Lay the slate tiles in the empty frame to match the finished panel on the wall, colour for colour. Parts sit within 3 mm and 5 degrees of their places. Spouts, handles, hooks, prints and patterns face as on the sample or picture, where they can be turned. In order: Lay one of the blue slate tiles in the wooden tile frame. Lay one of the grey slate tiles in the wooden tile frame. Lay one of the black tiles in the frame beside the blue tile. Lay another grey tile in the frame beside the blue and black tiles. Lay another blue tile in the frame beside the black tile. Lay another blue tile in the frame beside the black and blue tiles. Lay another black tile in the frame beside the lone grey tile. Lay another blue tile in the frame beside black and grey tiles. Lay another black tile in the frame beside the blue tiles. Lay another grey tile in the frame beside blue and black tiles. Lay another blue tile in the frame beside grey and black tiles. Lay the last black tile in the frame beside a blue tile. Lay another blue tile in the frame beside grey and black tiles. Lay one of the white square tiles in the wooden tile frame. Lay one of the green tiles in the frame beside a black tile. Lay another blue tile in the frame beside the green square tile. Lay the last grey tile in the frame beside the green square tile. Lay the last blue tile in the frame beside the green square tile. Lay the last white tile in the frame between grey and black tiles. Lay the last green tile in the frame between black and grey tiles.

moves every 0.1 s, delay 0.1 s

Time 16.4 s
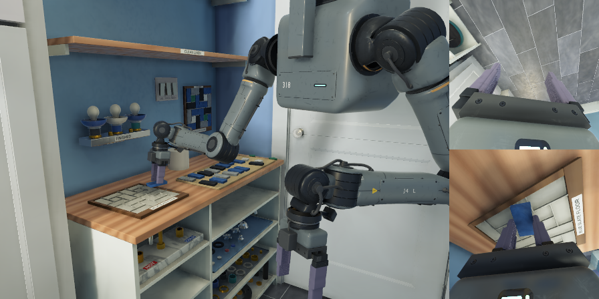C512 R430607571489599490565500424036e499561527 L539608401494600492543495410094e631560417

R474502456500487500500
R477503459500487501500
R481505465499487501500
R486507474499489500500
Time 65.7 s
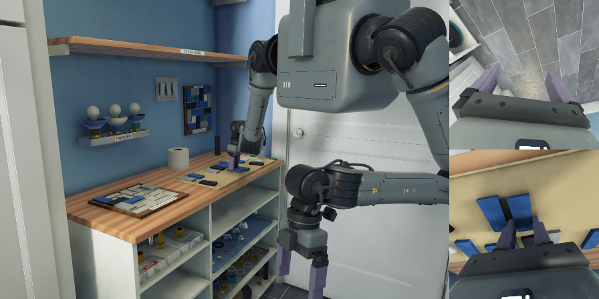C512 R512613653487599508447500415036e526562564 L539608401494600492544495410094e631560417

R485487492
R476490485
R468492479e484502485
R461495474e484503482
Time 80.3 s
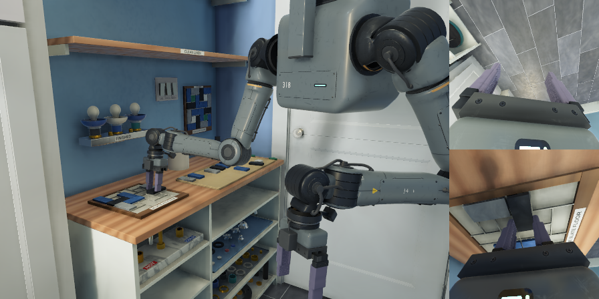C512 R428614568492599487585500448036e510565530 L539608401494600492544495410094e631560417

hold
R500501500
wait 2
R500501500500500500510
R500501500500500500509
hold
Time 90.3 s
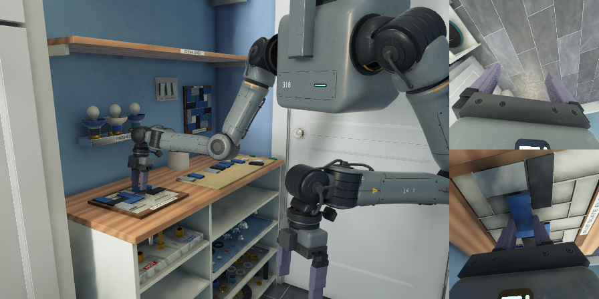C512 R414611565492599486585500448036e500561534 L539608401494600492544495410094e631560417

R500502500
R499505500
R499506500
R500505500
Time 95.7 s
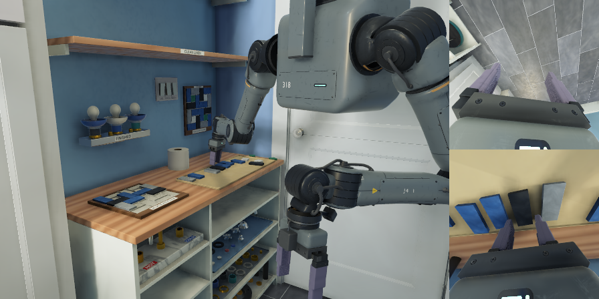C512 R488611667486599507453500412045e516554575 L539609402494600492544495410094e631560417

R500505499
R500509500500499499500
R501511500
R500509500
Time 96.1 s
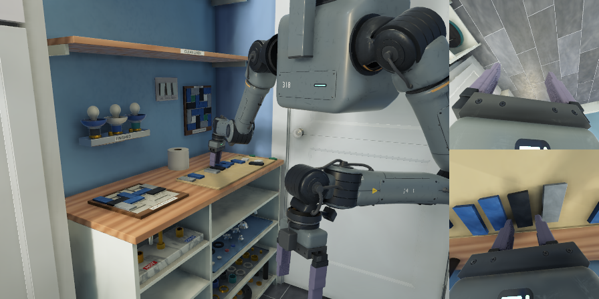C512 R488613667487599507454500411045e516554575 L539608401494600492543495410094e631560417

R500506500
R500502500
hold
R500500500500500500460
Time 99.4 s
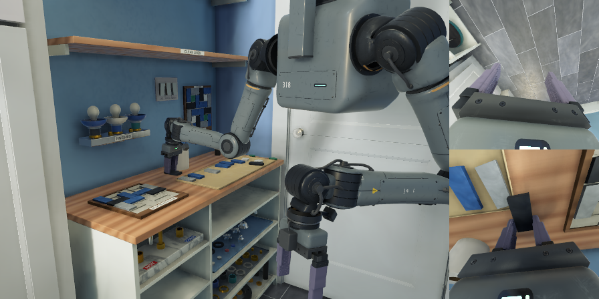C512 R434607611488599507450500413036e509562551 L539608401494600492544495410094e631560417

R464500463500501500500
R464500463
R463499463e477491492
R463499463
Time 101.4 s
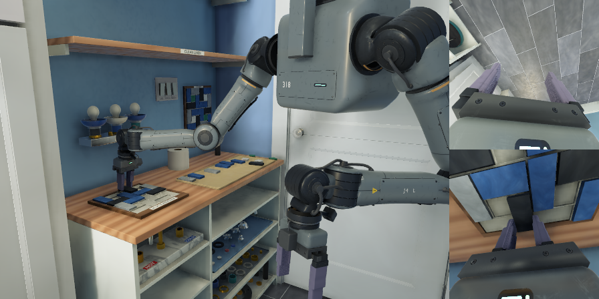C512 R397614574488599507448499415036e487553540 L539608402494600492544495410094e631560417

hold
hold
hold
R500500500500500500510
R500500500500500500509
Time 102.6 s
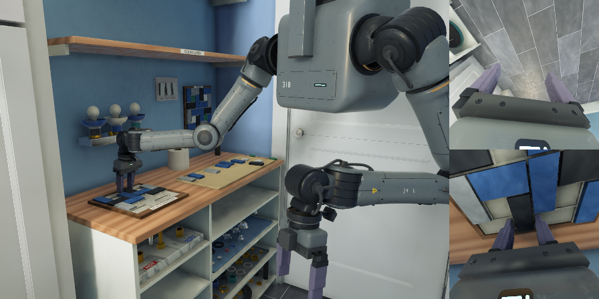C512 R397615574487599507448499415045e487552540 L539609402494600492544495410094e631560417

R501489501
R506489505
R513492510500499499500
R522494516
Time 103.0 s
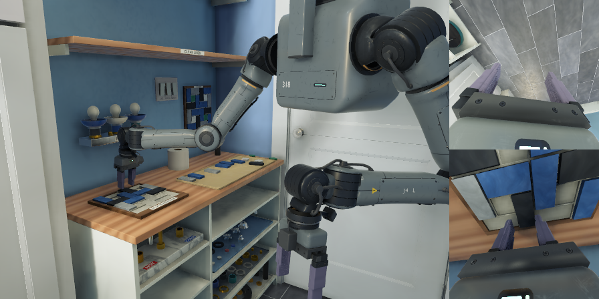C512 R400611576488599507448500414045e490554542 L539608401494600492543495410094e631560418

R529495523500498500500
R535497528
R539499530500498500500
R541499531501497500500
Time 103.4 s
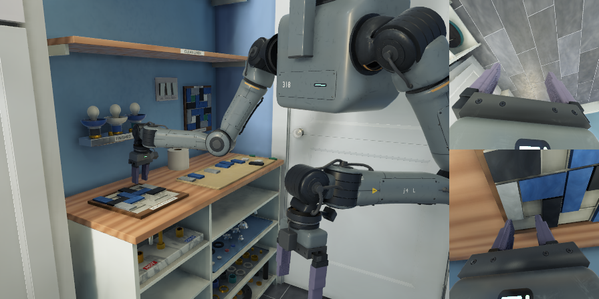C512 R415609588487599507451499413045e501560545 L539609402494600492544495410094e631560418

R541500532
R541501532500498500500
R540500532500498500500
R540500531500498500500
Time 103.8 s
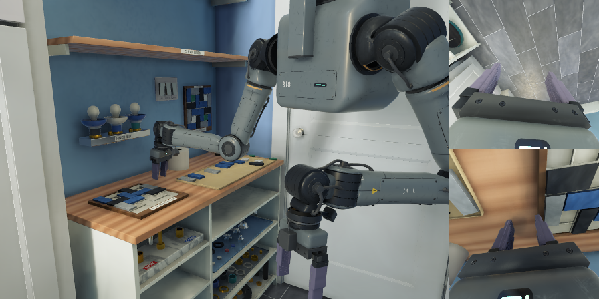C512 R433609602486599507454500411045e512564546 L539608402494600492544495410094e631560418

R540501531500498499500
R537501528500498499500
R532501525500498500500
R523501519
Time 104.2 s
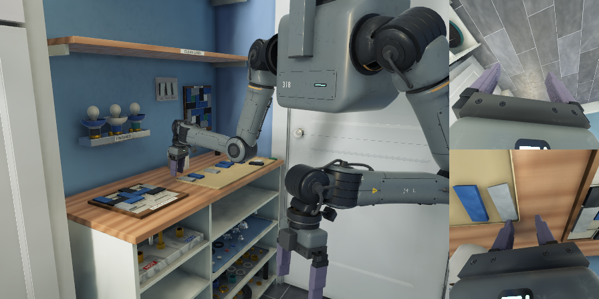C512 R449609614486599506457499410045e518566546 L539609402494600492544495410094e631560418

R515502512501499500500
R507504506
R502506501
R500504500
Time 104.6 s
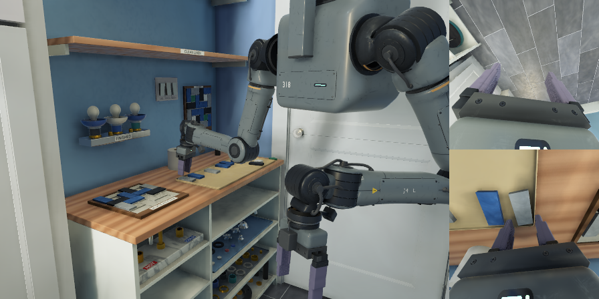C512 R454611618486599507457500410045e519566546 L539609402494600492544495410094e631560418

hold
hold
hold
R499505500
R499510500
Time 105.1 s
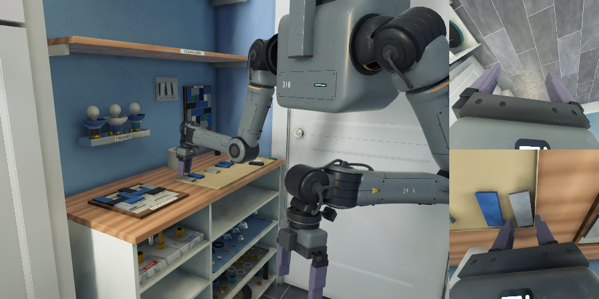C512 R454611618486599507457500410045e518566546 L539608402494600492544495410094e631560417

R500511500499500500500
R501509500
R500505500
hold
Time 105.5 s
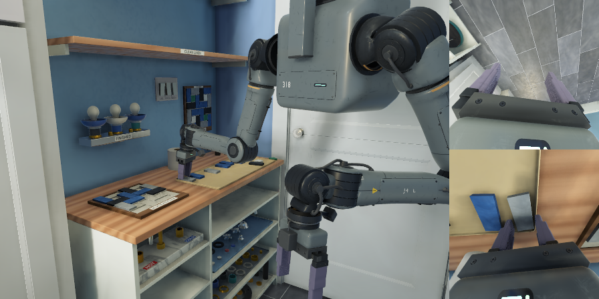C512 R454616618486599506457499410045e517566545 L539608402494600492543495410094e631560417

hold
R500500500500500500460
R500500500500500500460
R500500500500500500460
hold
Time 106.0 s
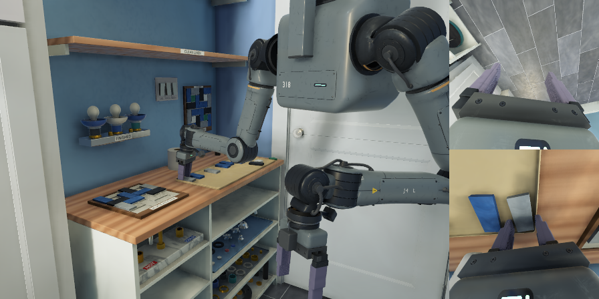C512 R454616618486599506457499410044e517566545 L539609402494600492544495410094e631560417

R500500500500500500462
hold
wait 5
R500492500
R499485500500499500500
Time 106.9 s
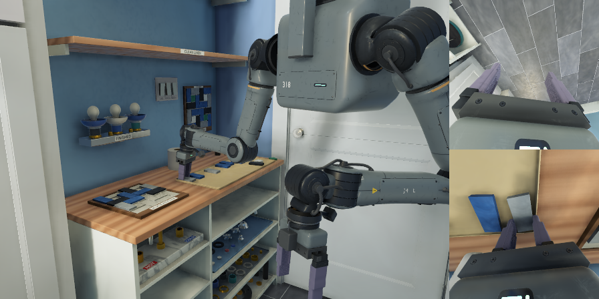C512 R454616618486599506457499410036e517566545 L539609401494600492544495410094e631560417

R495484497501495500500
R490486492501490500500
R483489484501486500500
R476492479502483500500
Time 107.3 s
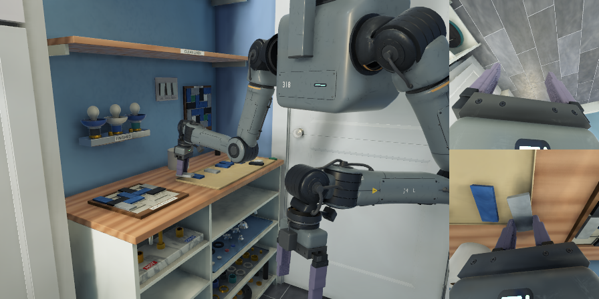C512 R449609614486599505470501405036e517566545 L539609402494600492544495410094e631560417

R471495475502482500500
R468496472501481501500
R467498471501481501500
R467500471501482501500
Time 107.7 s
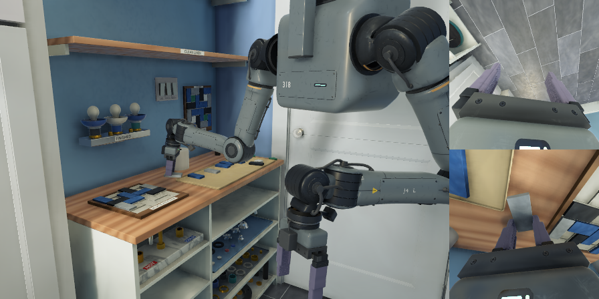C512 R436607602484599504498503400036e513565543 L539608401494600492544495410094e631560417

R467500471501482501500
R467499471502482501500
R467499470502481501500
R468500470501481501500
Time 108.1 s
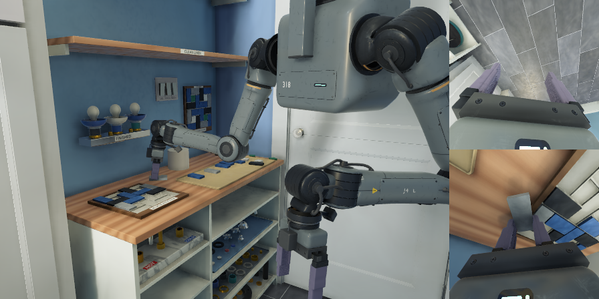C512 R421607589482598501526506404036e507563541 L539608401494600492543495410094e631560417

R468499471501482501500
R467499471502482501500
R467499471502481501500
R467500471501481500500
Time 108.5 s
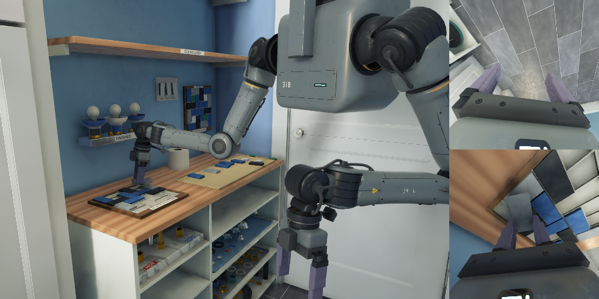C512 R406607576481598499553509415036e499560540 L539609402494600492544495410094e631560417

R468500471501482500500
R468500472501482501500
R471501474502482501500
R475501477502482501500
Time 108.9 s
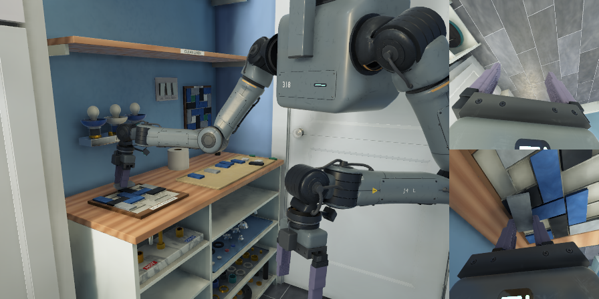C512 R392607564482598496574510434036e489554540 L539608401494600492544495410094e631560417

R481502483501485501500
R487503488500488501500e489492496
R494505494
R499506498500498500500
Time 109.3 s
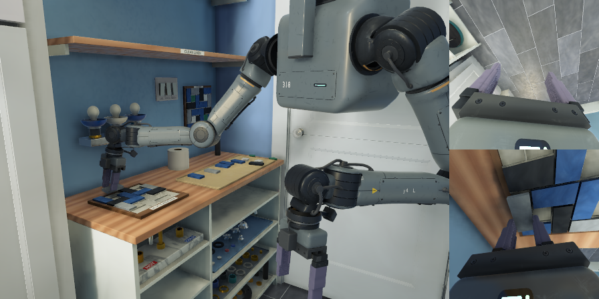C512 R386609558482598493584512448036e484550539 L539609401494600492544495410094e631560417

R501505501
hold
hold
hold
R500503500501501500500
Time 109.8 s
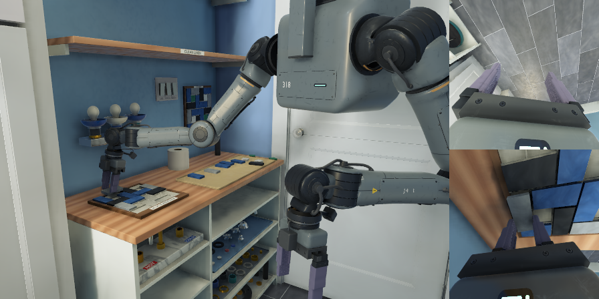C512 R386610558482598493585512448036e484550539 L539608401494600492544495410094e631560417

R500505499
R500506499
R500506500
R500506501
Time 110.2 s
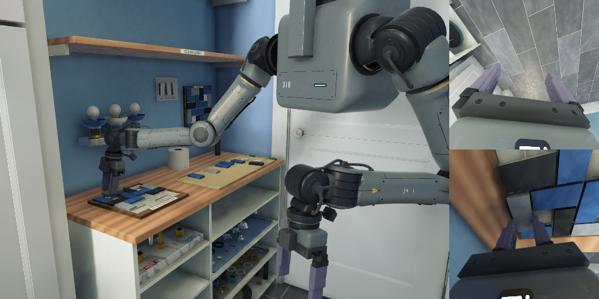C512 R387613558482598494584512448036e484550539 L539608401494600492544495410094e631560417

R500506500
R500504500
hold
hold
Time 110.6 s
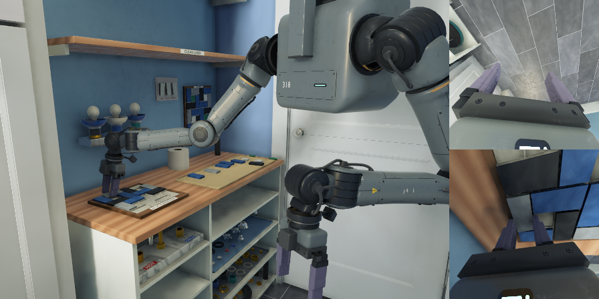C512 R386614558482598494584512448036e484550540 L539608401494600492544495410094e631560417

R500500500500500500510
R500500500500500500509
hold
hold
hold
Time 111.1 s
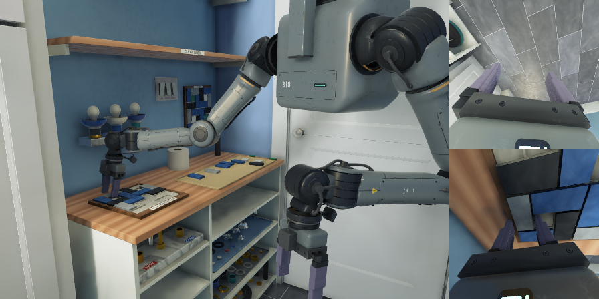C512 R386614558482598494584512448045e484550540 L539608402494600492544495410094e631560417

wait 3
R500495500
R501489501500501500500
R505489505500504500500
R510493511499507500500
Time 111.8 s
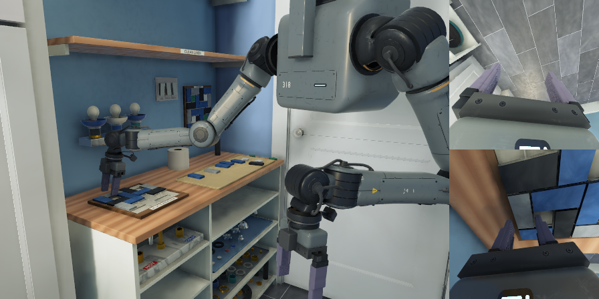C512 R387612558482598494584512447045e484550539 L539608401494600492544495410094e631560417

R518495520499509500500
R525496528499511499500
R530498534499513499500
R532499537499513500500
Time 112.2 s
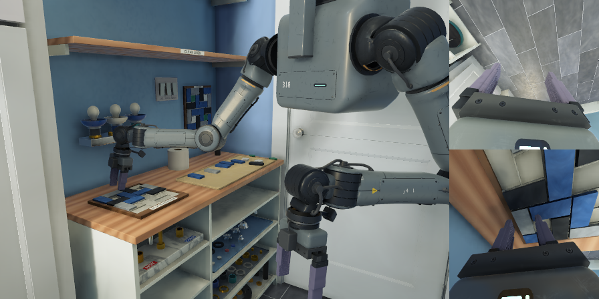C512 R396609569482598496575511434045e492556540 L539608401494600492543495410094e631560418

R534500538499513500500
R535500538499513499500
R534500539499513499500
R534500539499513499500
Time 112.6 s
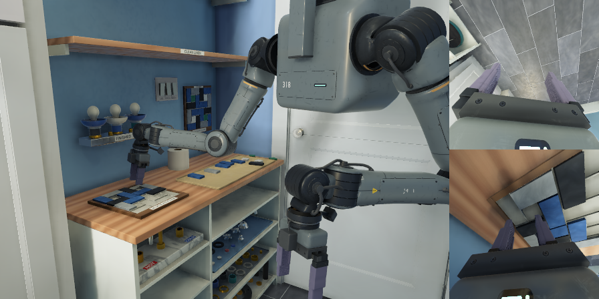C512 R411609585481598498560510421045e501560542 L539608401494600492544495410094e631560418

R534500538499513499500
R534500538499513500500
R534500539499513500500
R534500538499513499500
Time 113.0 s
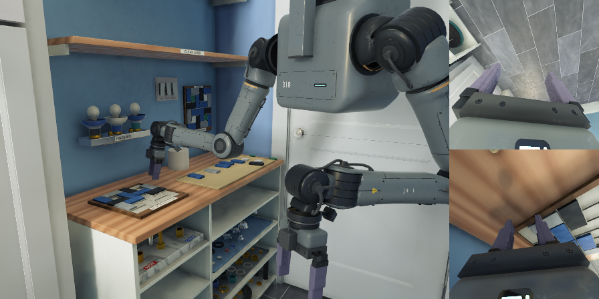C512 R424609600481598499545508411045e505562544 L539608401494600492544495410094e631560418

R534500538499513499500
R534500539499513500500
R534500539499513500500
R534500538499513499500
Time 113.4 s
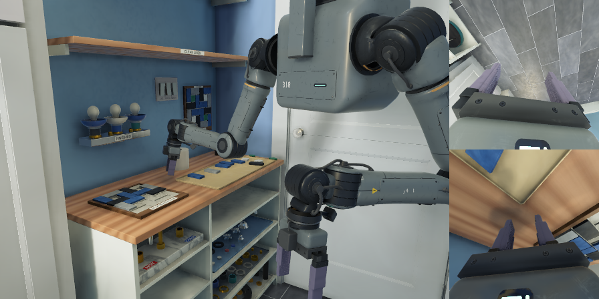C512 R441609619481598501524506403045e509562549 L539608402494600492543495410094e631560418

R535500538499513499500
R534500539500512499500
R534501538499512499500
R535500539499513500500
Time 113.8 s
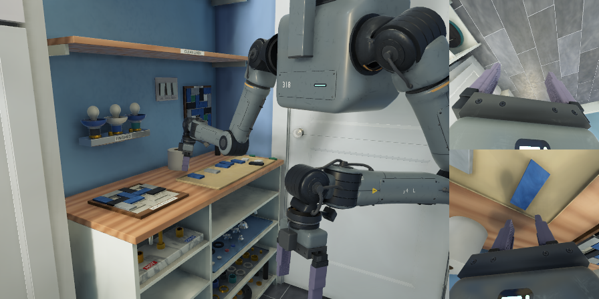C512 R457609636483598503505504400045e511561557 L539608401494600492544495410094e631560418

R534500538499513500500
R534500538499513499500
R534499539500513499500
R535499539500513499500
